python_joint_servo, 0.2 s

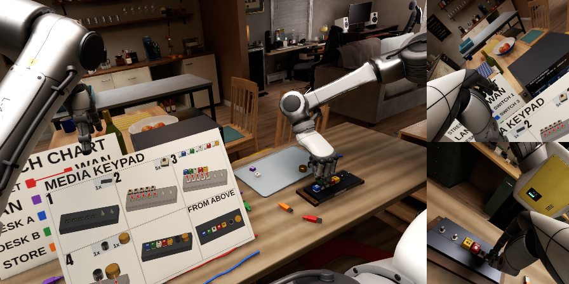R joints 106 47 -110 92 -37 89 46, 481 -105 59, 0 0 -100, -100 -3 0, 2, tips 16 38 134, 17 64 136, 7 48 68, -11 47 60. L joints 62 91 -13 111 92 -100 38, 534 453 333, 0 0 -100, -100 0 0, 104, tips 9 10 133, 25 -112 135, 7 -113 135, -11 -113 131. Torso joints 540. Base. Camera -8 359 516, 86 -26 -43, -34 -93 -13
right.servo_j([1.859, 0.819, -1.912, 1.601, -0.647, 1.550, 0.805])
right.gripper.move(0.002)
right.move_thumb(0.016, 0.038, 0.134)
right.move_index(0.017, 0.064, 0.136)
right.move_middle(0.007, 0.048, 0.068)
right.move_ring(-0.011, 0.047, 0.060)
left.servo_j([1.085, 1.583, -0.222, 1.936, 1.611, -1.749, 0.666])
left.gripper.move(0.104)
left.move_thumb(0.009, 0.010, 0.133)
left.move_index(0.025, -0.112, 0.135)
left.move_middle(0.007, -0.113, 0.135)
left.move_ring(-0.011, -0.113, 0.131)
torso.move(0.540)
base.move(0.000, 0.000, 0.000)

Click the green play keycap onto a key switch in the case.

right.servo_j([1.853, 0.818, -1.913, 1.605, -0.651, 1.542, 0.806])
right.gripper.move(0.000)
right.move_thumb(0.017, 0.049, 0.131)
right.move_index(0.019, 0.052, 0.132)
right.move_ring(-0.011, 0.046, 0.060)
